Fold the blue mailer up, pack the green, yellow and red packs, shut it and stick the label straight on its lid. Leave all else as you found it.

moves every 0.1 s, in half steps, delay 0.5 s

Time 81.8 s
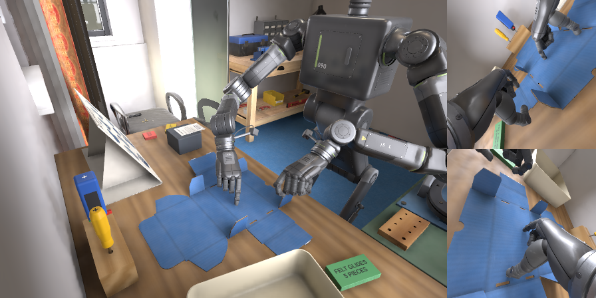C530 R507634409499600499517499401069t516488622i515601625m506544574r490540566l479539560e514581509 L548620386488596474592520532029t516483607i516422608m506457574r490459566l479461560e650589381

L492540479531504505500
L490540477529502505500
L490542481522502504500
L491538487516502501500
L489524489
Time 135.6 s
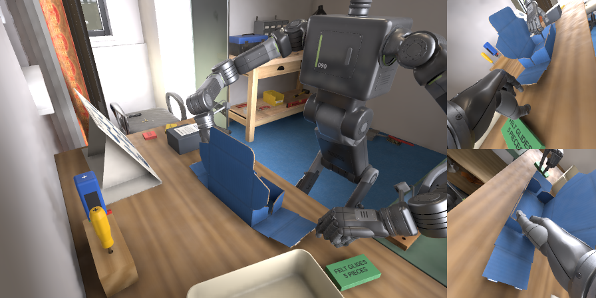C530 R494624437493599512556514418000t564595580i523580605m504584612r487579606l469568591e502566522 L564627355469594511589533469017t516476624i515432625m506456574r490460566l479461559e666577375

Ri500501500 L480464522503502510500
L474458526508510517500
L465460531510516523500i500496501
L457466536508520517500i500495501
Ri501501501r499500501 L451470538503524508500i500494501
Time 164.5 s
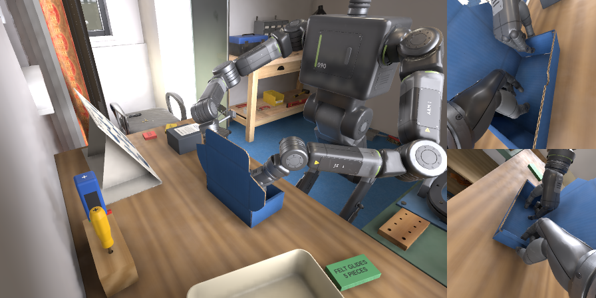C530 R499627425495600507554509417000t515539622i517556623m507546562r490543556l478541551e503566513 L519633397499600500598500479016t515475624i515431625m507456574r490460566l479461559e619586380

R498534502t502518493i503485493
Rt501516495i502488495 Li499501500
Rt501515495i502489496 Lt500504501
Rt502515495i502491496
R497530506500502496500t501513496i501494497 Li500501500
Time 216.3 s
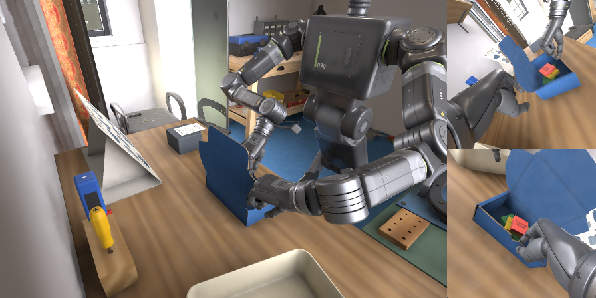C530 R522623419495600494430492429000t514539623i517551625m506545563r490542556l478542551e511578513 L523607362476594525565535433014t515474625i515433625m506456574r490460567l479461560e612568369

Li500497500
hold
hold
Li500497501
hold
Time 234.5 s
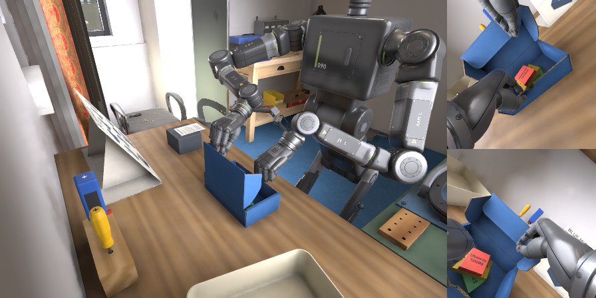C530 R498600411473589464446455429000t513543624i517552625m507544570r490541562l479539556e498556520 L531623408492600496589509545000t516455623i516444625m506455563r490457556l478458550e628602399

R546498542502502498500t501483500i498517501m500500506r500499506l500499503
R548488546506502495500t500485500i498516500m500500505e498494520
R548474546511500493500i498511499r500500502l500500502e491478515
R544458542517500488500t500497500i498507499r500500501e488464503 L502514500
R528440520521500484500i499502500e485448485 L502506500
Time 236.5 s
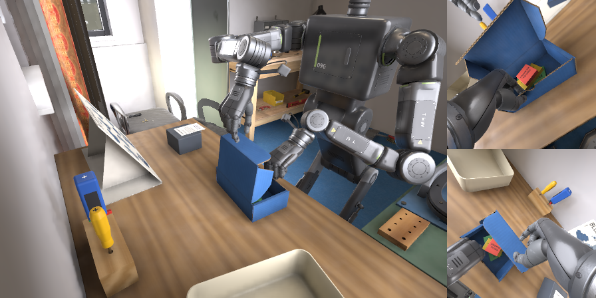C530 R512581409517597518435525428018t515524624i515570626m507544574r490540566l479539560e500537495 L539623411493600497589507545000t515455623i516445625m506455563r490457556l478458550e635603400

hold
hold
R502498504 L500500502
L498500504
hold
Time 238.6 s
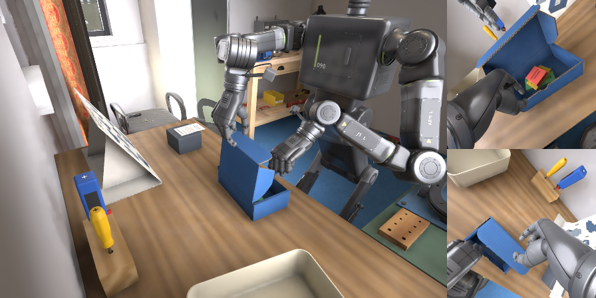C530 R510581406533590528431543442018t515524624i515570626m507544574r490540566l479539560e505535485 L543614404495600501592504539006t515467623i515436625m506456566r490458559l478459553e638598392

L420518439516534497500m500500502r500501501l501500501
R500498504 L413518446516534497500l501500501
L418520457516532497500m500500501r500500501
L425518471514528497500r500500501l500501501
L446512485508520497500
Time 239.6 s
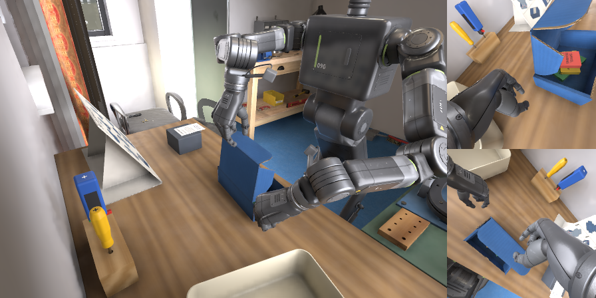C530 R510581405533590528431543442018t515524624i515570626m507544574r490540566l479539560e505535486 L527621365511595528598494482009t515470624i515436626m506456574r490459565l479461559e616579374

hold
hold
R499498506
hold
L500498504
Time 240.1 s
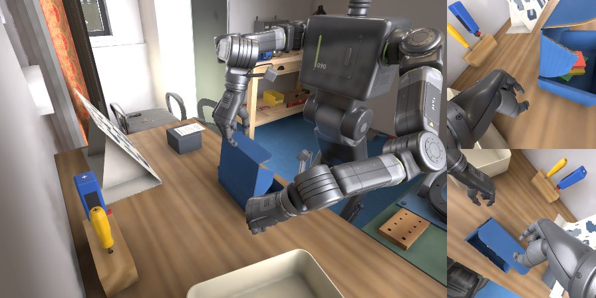C530 R511581406533590528431543442018t515524624i515570626m507544574r490540566l479539560e505535486 L524621364513595528597494478009t515470624i515436626m506456574r490460566l478461559e611577375

hold
hold
L468504529506512497500t500498500i500505499
L437510558512522497500t500496501i501507500
L423510581512526497500t500496500
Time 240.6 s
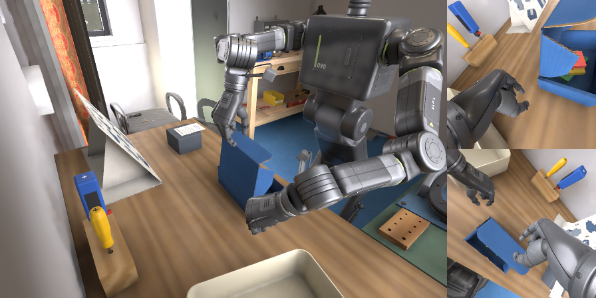C530 R510581406533590528431543442018t515524624i515570626m507544574r490540566l479539560e505535486 L524621364513595528597494478009t515470624i515436626m506456574r490460566l478461559e611577375

L433508586510524497500t500495500i500505500
L449504585508520497500t500495500i501506500
L461500582508516499500t500495500i501506500
L473498575506514499500t500495500i501505499
L484496568504512500500t500495500
L497496554502508498500t501496499i501505499
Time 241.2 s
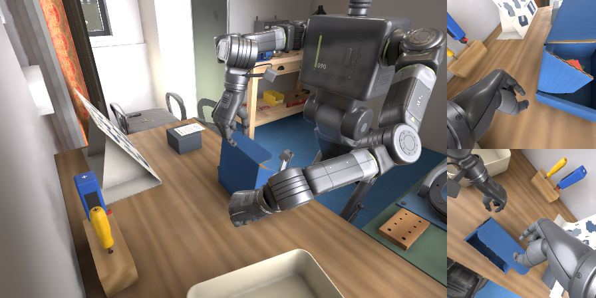C530 R510581406533590528431543442018t515524624i515570626m507544574r490540566l479539560e505535486 L514624374518593533594494466003t515467625i516442626m506456574r490460566l478461559e596573381

L509496535t502482492i503519492m500500498r500500498l501499498
L510496519502500500500t501488495i502514495m500500497r500500497l501499497
Lt500496499i500504499m500500497r500500497
Lt501497499m500500497r500500497l500500498
R500498502 Lt501497499i501502499m500500497r500500497l500500498
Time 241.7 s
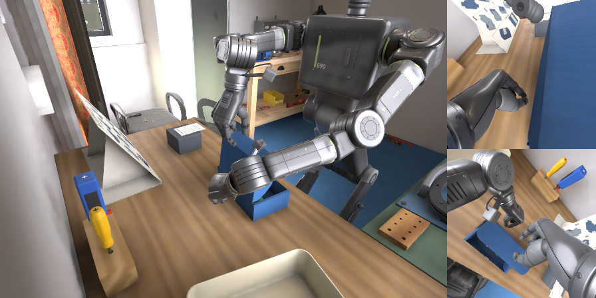C530 R510581406533590528431543442018t515524624i515570626m507544574r490540566l479539560e505535486 L504624395525590535587495451000t515461625i517448626m506456574r490460566l478461559e582569391

Lr500499498
Li500501500m500501500r500499500l501500500
Lt501497499i500499500m500500502r500500502l500500502
L504496500m500500503l500500502
Lt500496498i500501499m500500501
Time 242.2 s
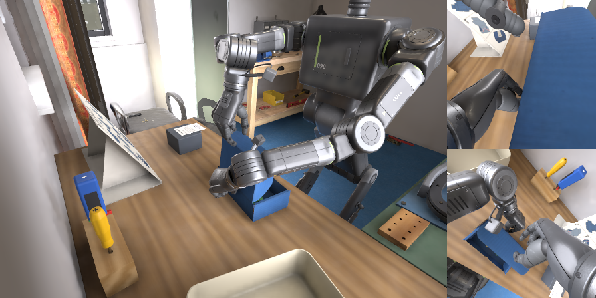C530 R510581406533590528431543442018t515524624i515570626m507544574r490540566l479539560e505535486 L505624399526590536587495450000t514461624i517450625m506456570r490460562l479460556e585572392

Lt501496499
hold
Lt501495499
Lt500496499i500499500
L502498502
hold
Lt501497499m500500501
Lr500500501
hold
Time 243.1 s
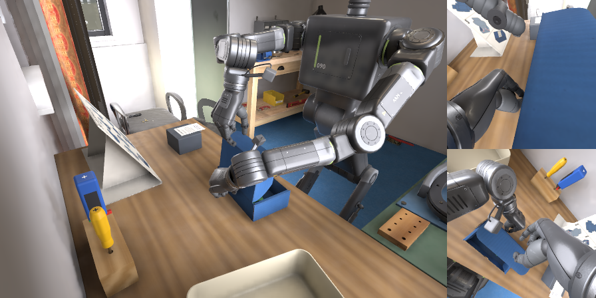C530 R510581406533590528431543442018t515524624i515570626m507544574r490540566l479539560e505535486 L505624399526590536587495450000t514462624i517451625m506457571r490459563l478460557e585572391

hold
Lt501496498
Lm500500499r500500499
R502506502 Li501499500
R504530502 Li501500500m500500498r500500498l501500499
R506548503498500502500
R506548503 Lm500500498l500500499
R509538507496500504500 Lr500499499l500500499
R521530514491502511500
R534524523486502519500e485510531 Lt500496499i500499500
R543520528480500526500t501503501
R543518528476500528500
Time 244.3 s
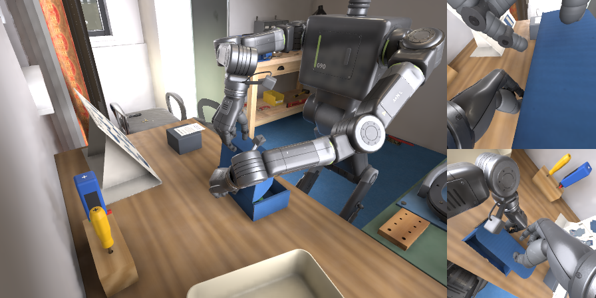C530 R510586406533590528431543442018t515524624i515570626m507544574r490540566l479539560e505538486 L505624399526590536587495450000t514462624i518451625m506457570r490459562l479460556e585572392

R538522525476500528500t501503501
R534522521476500528500t500503500
R532524521474498528500t500503499
R534528519476498528500i500497499
R534536521478500528500e506530501
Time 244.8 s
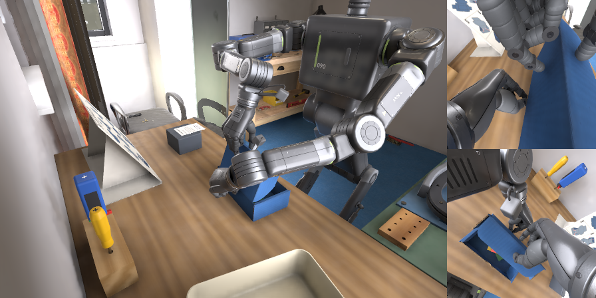C530 R516595409521596518426528439019t515523624i515570626m507544574r490540566l479539560e502542492 L505624399526590536587495450000t514462624i519451625m507457568r490459561l479460555e585572392

R536544521478500528500t500502500i501493499e510532495
R530540517476500528500t500509498i502490499m500500499r500500499l500500499
R523530514480500524500i501493499m500500498r500501498l500500498
R513516507l500500498
Ri501492499m500500498r500501498l500500498
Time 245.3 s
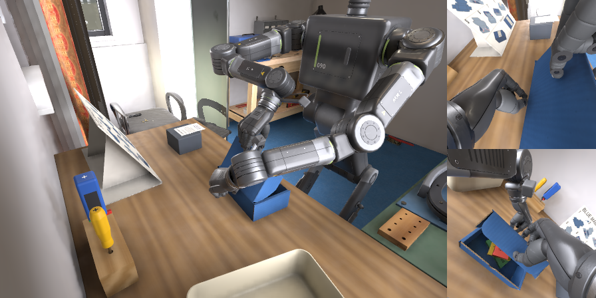C530 R523599413497600497423496436019t515526625i514576626m507544574r490540566l479539560e501547497 L505624399526590536587495450000t514462624i519451625m507457568r490459561l479460555e584572392

R502500500500498500500
R502500502t501506499
Li500498500
R504506502496500504500m500500499 Li500498500
R511520507487500515500 Li500498500
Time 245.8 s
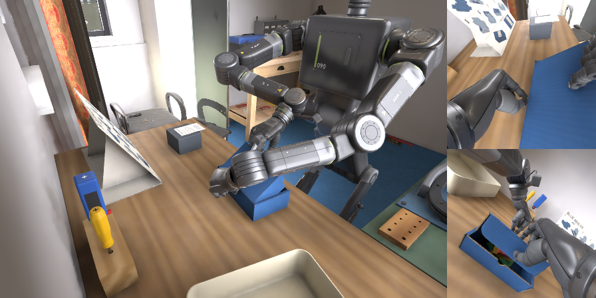C530 R529607416473594478428466440017t515528624i514575625m507544572r490541564l479539558e504555496 L505624399526590536587495450000t514462624i519451625m507457568r490459561l479460555e585572392

R517532511484500520500r499500499l500500499 Li500498500
R517534511485500515500 Li500498500
R513526507496500504500 Li500498500
R508514503511500489500e500496498 Li500498500
R504504502520500476500m500500499r500500499e490482503 Lt500497499i500498500
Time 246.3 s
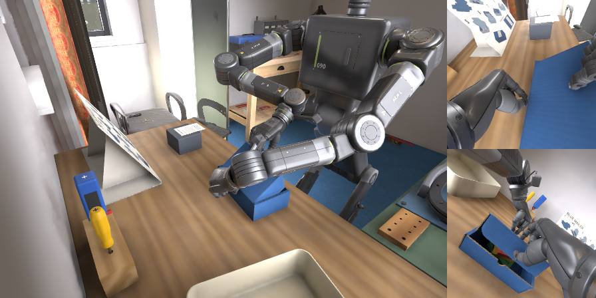C530 R529607416473594478428465440016t516528624i514574625m507544571r491541563l479539557e504555496 L505624399526590536587495450000t514462624i519451625m507457568r490459561l479460555e584572392

R502498500524500472500 Li500498500
R502500500526500472500 Lt500497498i500498500
R502502500526500472500m500500499l501501499 Li500498500
R502508502525500470500t500506498i502490498r500501499e492486505 Li500498500
R500510502525500470500t500507498i502489498m500500498r500501498l500501498e494486503 Li500498500
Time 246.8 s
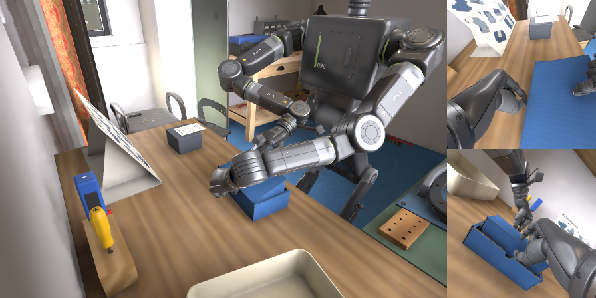C530 R532614418466590472431456442015t516529624i514574625m507544570r490541562l478539556e507561495 L505624399526590536587495450000t514462624i519451625m507457568r490459561l479460555e585572392

R500514500523500470500t499504499i501492499m500500498r500501498e496492502 Lt500496499i500498500
R500520500523500470500t498491502i499501501m499500504r500499504l500499503e500498498 Li500498500
R500520500520500476500t499490502i499504502m499500504r500500504 Li500498500
R502510502513500487500i499506502m500500503r500500504l500500503 Li500498500
R504512504i499507502m500500502r500500502l500500502 Li500498500
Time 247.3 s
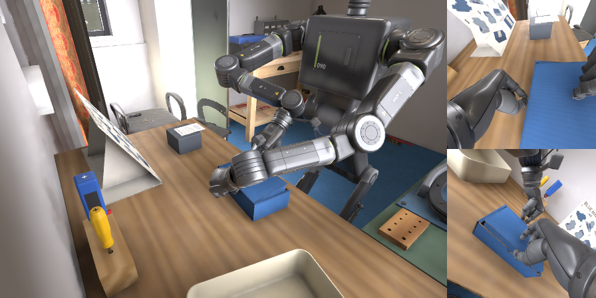C530 R533615418491599493424489436012t516531624i515572625m507544569r490541561l479540555e504557496 L505624399526590536587495450000t514463623i519451625m507457568r490459561l479460555e585572392

Ri499508502m500500502 Li500498500
Ri499508502m500500502r500499501 Li500498500
Ri499509502m500500502r500499501 Li500498500
R500498500500500500500i499510502l501500501 Li500498500
Ri499511502 Li500498500
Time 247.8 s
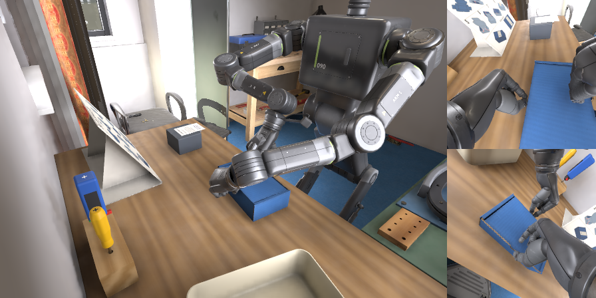C530 R533617418512599510424516437013t515526624i515565624m506543571r490541564l478540558e504555496 L505624399526590536587495450000t514463623i519452625m507457568r490459561l479460555e585572392

Ri499510502 Li500498500
Li500498500
Ri500508501 Li500498500
R502506502 L502500500i500498500
R502516504 L502502500i500498500
R503520506502500500500
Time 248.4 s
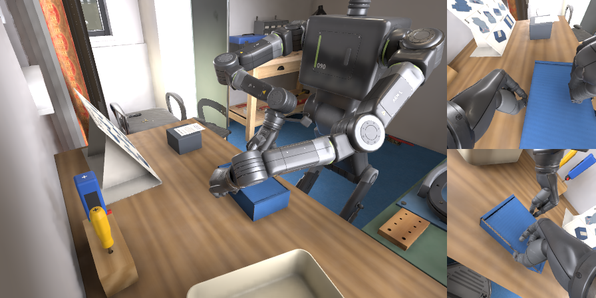C530 R533617418513599511424516437016t515525624i515568626m506543574r490540566l479540559e504555496 L505624399526590536587495450000t514463623i519452625m507457568r490459561l479460555e584572392

R505520506i499508501
Ri499509501
hold
L500498500
R505506508 L497490494
R505472506 L488472479
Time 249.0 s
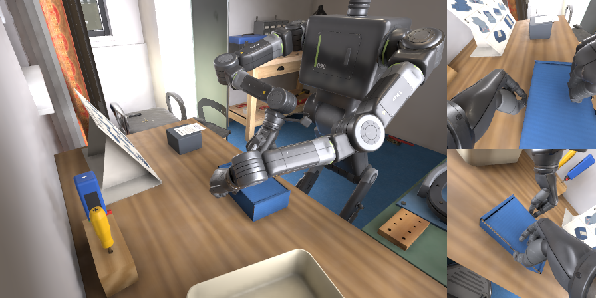C530 R533617418512599510424516437016t515525624i515568625m506543574r490540566l479540560e504555496 L505624399526590536587495450000t514463623i519452625m507457568r490459561l479460555e584572392

R502450504i499508501 L485450463
R500456502i500499500 L492430457
Ri500494499 L505434463
Ri501493499 L508460479
hold
Ri500497500
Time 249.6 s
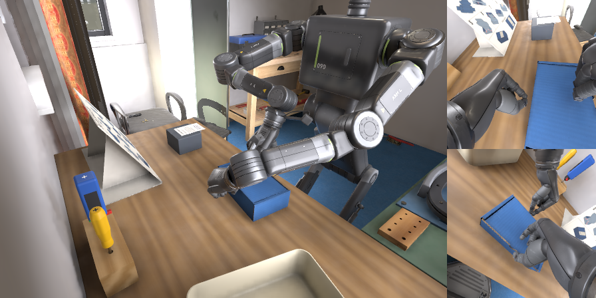C530 R533614418513599511424517437020t515525624i515576626m506543574r490540566l479540560e504555496 L503621396526590536587495450000t514463623i519452625m507457568r490459561l479460555e583570391

hold
hold
R502498502
R504498500
hold
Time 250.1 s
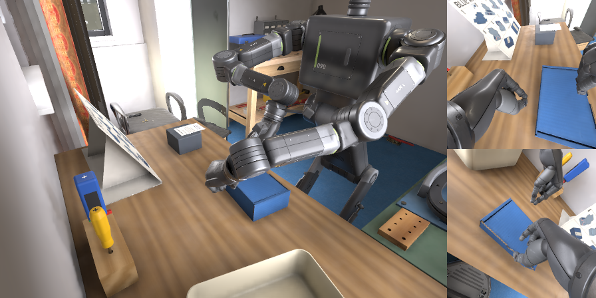C530 R533610418513599512424517437017t515525624i515570625m506543574r490540566l479540560e503552496 L503611389526590536587495450000t514463623i519452625m507457568r490459561l479460555e581562388

hold
hold
Rt500499500i500501500
Rt500493501i501509501m499501508
Rt500481502i503521502m499507527
Rt500471500i506529500m498532546
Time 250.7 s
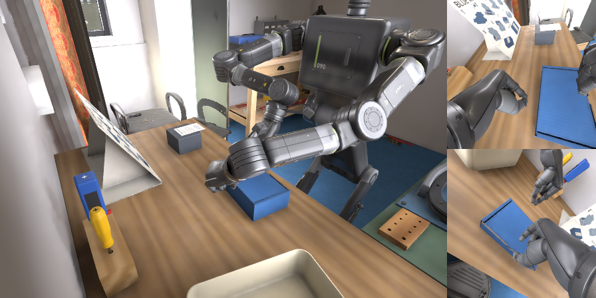C530 R533610418513599512424517437016t515525624i515569626m506543574r490540566l479540560e503552495 L503611389526590536587495450000t514463623i519452625m507457568r490459561l479460555e581562388

Rt500471497i505522498m501553539
Ri504514497m502548520
Ri503506498m501532504
Rm500515500
hold
R499498508498500500500t500508501i500499500m500497499 L506496501498502502500i500498500
